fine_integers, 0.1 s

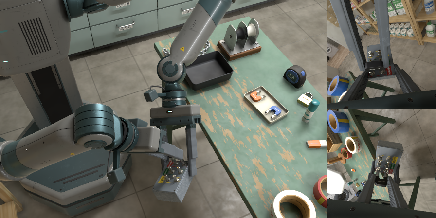R 621 272 196, 2 60 -80, -57 -65 -50, 34. L 642 286 136, 77 -25 -58, -58 -65 -49, 70. Camera 979 105 905, -56 23 -80, 38 92 0
62089,27240,19641,-23909,7619,2313,3422,64152,28639,13628,-23611,12340,-13505,6965

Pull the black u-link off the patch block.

61739,26997,20341,-23805,7494,2471,24,64314,28842,13259,-23699,12231,-13484,5975
